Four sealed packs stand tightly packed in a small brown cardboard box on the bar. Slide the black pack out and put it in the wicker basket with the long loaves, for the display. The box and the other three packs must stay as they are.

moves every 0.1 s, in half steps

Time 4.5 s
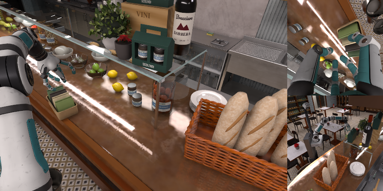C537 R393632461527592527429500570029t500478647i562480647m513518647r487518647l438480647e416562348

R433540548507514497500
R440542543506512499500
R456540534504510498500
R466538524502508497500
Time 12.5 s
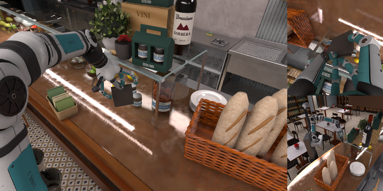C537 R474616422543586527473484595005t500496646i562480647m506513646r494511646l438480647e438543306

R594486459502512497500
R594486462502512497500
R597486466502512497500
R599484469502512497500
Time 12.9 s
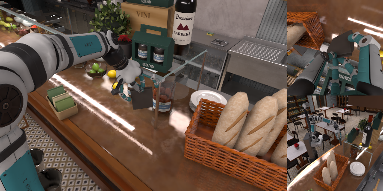C537 R498613413547585524483482597005t500496646i562480647m506513646r494511646l438480647e439542302

R600484475502510497500
R600486479500510496500
R601486485500510496500
R601486489500510496500
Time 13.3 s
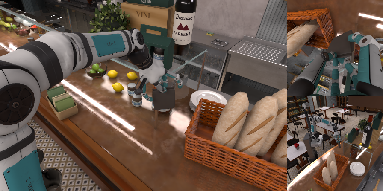C537 R521610409550584521489482598005t500496646i562480647m506513646r494511646l438480647e442543306

R602488495499510494500
R603490498499510494500
R602492499499510494500
R600494501498510496500
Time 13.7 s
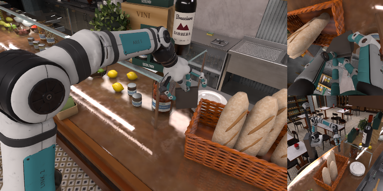C537 R544608409554583515496484599005t500496646i562480647m506513646r494511646l438480647e451545315

R601498504498512496500
R600502505498512496500
R596510508499510497500
R592518507498510499500
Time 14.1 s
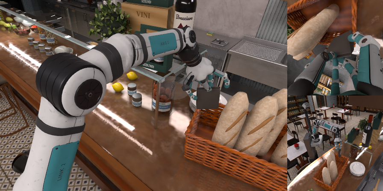C537 R566610411556582509505486599005t500496646i562480647m506513646r494511646l438480647e463552326

R577524508500512500500
R561528507500512500500
R541526506500508500500
R527522502499506502500
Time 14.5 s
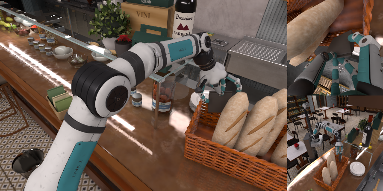C537 R579617413555583504512487598005t500496646i562480647m506513646r494511646l438480647e474560335

R513512498
hold
hold
R495496497501500498500
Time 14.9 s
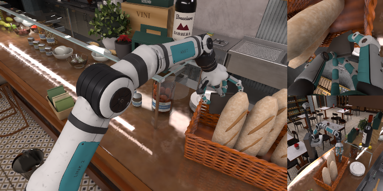C537 R580618413555583503513487598005t500496646i562480647m506513646r494511646l438480647e476562336

hold
hold
hold
hold
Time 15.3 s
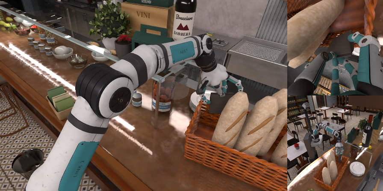C537 R580618413555583504513487598005t500496646i562480647m506513646r494511646l438480647e476562336

R497496498
R492496497
R492498497
hold
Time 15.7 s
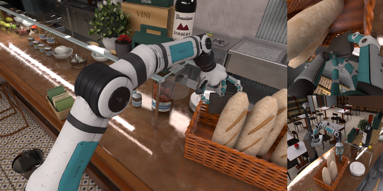C537 R579618413555583504513487598005t500496646i562480647m506513646r494511646l438480647e475562336

hold
R501512503501502503500
R502530508501506506500
R507544511501508506500
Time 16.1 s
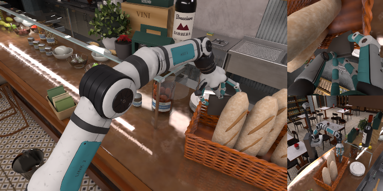C537 R580623415553585502517487598005t500496646i562480647m506513646r494511646l438480647e477564338

R511552509500508507500
R516560505500510507500
R519564500500510507500
R519562495502508508500
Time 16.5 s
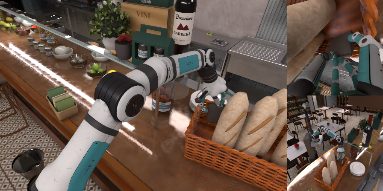C537 R584637416548588499524488596005t500496646i562480647m506513646r494511646l438480647e483571343

R519556495503506507500
R515552495501504506500
R513548494500504504500
R510542495
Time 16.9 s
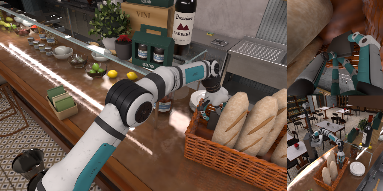C537 R588649416544590497528489595005t500496646i562480647m506513646r494511646l438480647e488578346

R508538495502502501500
R503536495502502501500
R500532496
R499526497499500502500
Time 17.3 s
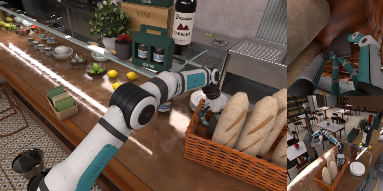C537 R589657415543590497530489595005t500496646i562480647m506513646r494511646l438480647e490581347

R499518497
R499508497
hold
hold
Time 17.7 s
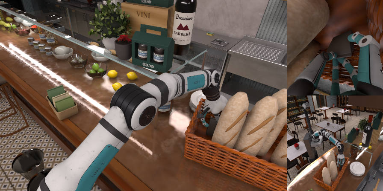C537 R590659415543590497529489595005t500496646i562480647m506513646r494511646l438480647e491583347

Rt500485505m504505500r496505500
Rt500488503
Rt500488503r496505500
Rt500488502m503505501r496506500
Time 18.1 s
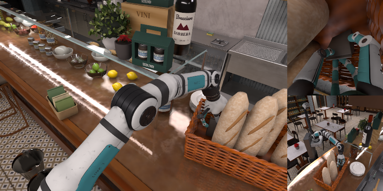C537 R590660415543590497529489595020t500484649i562480647m510518646r490515646l438480647e491583347

Rt500487502m501502501
Rt500485503r499502501
Rt500495500m501499500r499501501
R497498498t500502498m502499500r499500501
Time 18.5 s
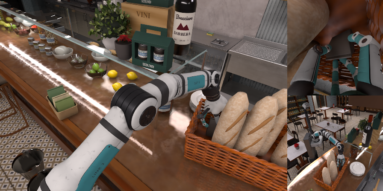C537 R590659415543590497529489595033t500471651i562480647m511519647r488518647l438480647e491583347

Rt500506496
Rt500505497
Rm502499500
Rt500501499m503499499
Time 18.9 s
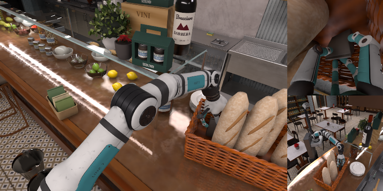C537 R589660415543590497529489595029t500477648i562480647m513518647r487518647l438480647e491583347

R498494496
R498484496m501500500
R497470498m499500500
R494456499
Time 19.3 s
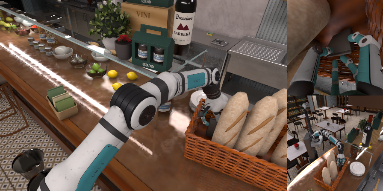C537 R589657415543590497529489595029t500477647i562480647m514518646r487518647l438480647e490582347

R489448498498498499500m499500500
R484442499496496500500
R477436500496496500500
R467428501496496500500t500501500
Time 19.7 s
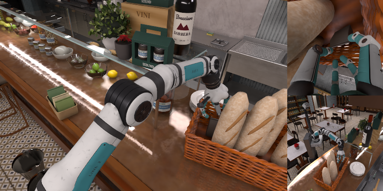C537 R586642416543590496527492596029t500477647i562480647m513518646r487518647l438480647e488578346

R453426499496494500500
R438430497496494500500
R427436492496496500500
R421444484
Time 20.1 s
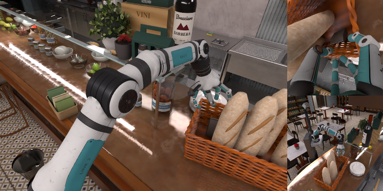C537 R572628415544590495523495597028t500478647i562480647m513518646r487518647l438480647e479568342

R416452476
R418462461502502501500
R424468448503502499500
R435474441504504500500
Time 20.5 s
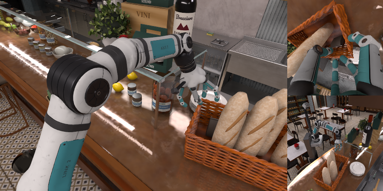C537 R555620406545589496524493597028t500478647i562480647m513518646r487518647l438480647e465554331

R445478440505506503500
R457484445503506502500
R467488451503506502500
R476490459503506502500
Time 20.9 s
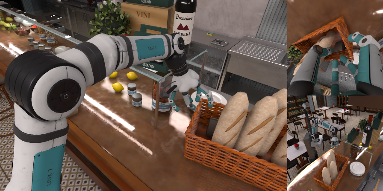C537 R546617395544590497528489595028t500478647i562480647m513518646r487518647l438480647e456547319

R483492466502504501500
R491494480
hold
hold
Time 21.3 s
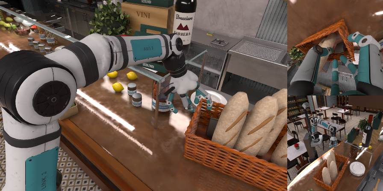C537 R544616392543590497529489595028t500478647i562480647m513518646r487518647l438480647e453546315

hold
hold
hold
hold
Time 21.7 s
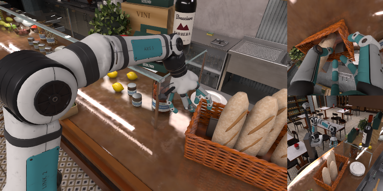C537 R544616392543590497529489595028t500478647i562480647m513518646r487518647l438480647e453546315

R501500498
hold
hold
hold
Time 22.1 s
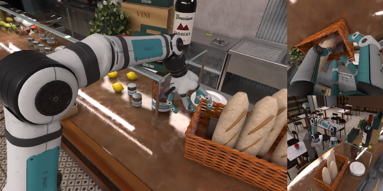C537 R544616392543590497529489595028t500478647i562480647m513518646r487518647l438480647e454546316

hold
hold
hold
hold
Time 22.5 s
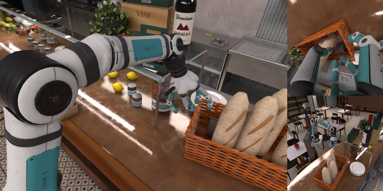C537 R544616392543590497529489595028t500478647i562480647m513518646r487518647l438480647e454546316

hold
hold
hold
hold
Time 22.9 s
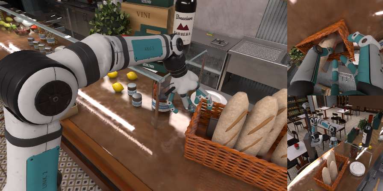C537 R544616392543590497529489595028t500478647i562480647m513518646r487518647l438480647e454546316

hold
hold
hold
hold
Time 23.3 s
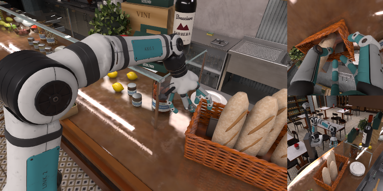C537 R544616392543590497529489595028t500478647i562480647m513518646r487518647l438480647e454546316

done
